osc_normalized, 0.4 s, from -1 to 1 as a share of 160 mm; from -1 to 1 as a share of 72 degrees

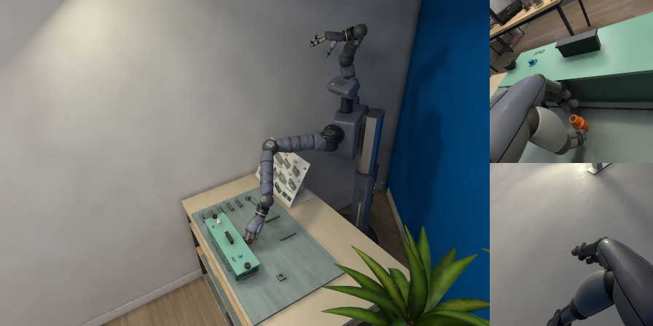R 223 9 825, 68 7 -73, 59 54 60, 96, tips 15 -12 123, 21 106 124, 4 106 125, -13 107 122, -28 104 102. L 278 793 52, 17 12 -98, 3 -99 -12, 34, tips 15 -22 124, 24 -71 125, 7 -71 125, -10 -40 66, -22 -39 59. Base. Camera -393 1673 1219, 50 -68 -53, -84 -54 -10

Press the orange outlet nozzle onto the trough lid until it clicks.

[0.000, 0.000, 0.000, 0.000, 0.000, 0.000, -1.00, 0.000, 0.000, 0.000, 0.000, 0.000, 0.000, 0.000, 0.000, 0.000, 0.000, 0.000, 0.000, 0.000, 0.000, 0.000, 0.001, -0.002, -0.107, 0.000, 0.000, -0.004, 0.55, -0.003, -0.046, 0.000, 0.000, 0.045, 0.000, -0.002, 0.042, -0.004, 0.000, 0.000, 0.000, 0.000, 0.000, 0.000, 0.000, 0.000, 0.000]
